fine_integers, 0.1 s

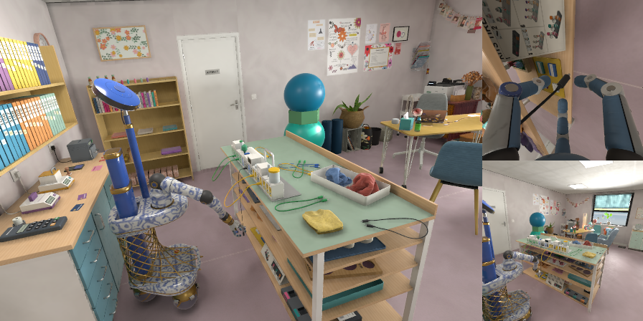R 612 74 343, 54 11 -83, -75 52 -41, 44, tips 0 -30 147, 26 15 146, -26 15 147. Base. Camera 256 -1672 1660, 21 91 -36, 96 -26 -8
61227,7366,34322,-12971,22248,-2438,4397,0,-3003,14650,2565,1510,14646,-2603,1525,14658,0,0,0

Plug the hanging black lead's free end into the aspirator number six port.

61609,7466,33597,-12968,22248,-2439,3644,0,-2453,14650,2165,1260,14646,-2153,1224,14658,0,2,0
